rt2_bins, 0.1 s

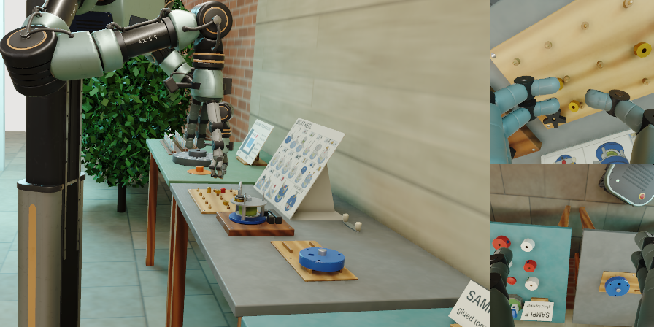R 384 -369 349, 3 0 -100, -50 87 -1, 126, tips 0 -75 146, 12 74 147, -12 74 147. L 243 547 100, 1 -2 -100, 10 99 -1, 23, tips 0 21 129, 12 -20 130, -12 -20 130. Base. Camera 617 -1448 519, -14 97 -18, 99 15 7

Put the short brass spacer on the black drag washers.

0 128 128 128 128 128 128 0 128 128 128 128 128 128 128 128 128 119 146 123 128 129 132 213 128 128 128 128 128 128 128 128 128 128 128 128
